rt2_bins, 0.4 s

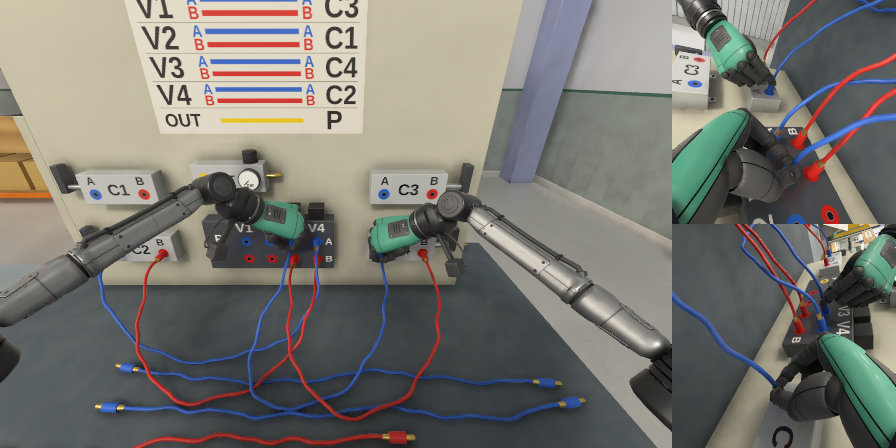R 667 -104 137, 56 1 -83, -2 100 0, 0, tips 17 40 124, 17 57 125, 6 45 63, -10 43 56, -22 42 51. L 667 100 168, 55 -1 -83, 1 100 0, 0, tips 18 -37 124, 17 -54 126, 6 -45 63, -10 -42 56, -22 -42 51. Base. Head 0 22. Camera 128 0 502, 89 0 -46, 0 -100 0

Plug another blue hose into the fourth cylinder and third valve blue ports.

0 123 131 125 128 129 128 254 128 128 128 128 128 128 128 128 128 128 128 128 128 128 128 123 125 126 128 129 129 255 128 128 128 128 128 128 128 128 128 128 128 128 128 128 128 129 128 128 128 128
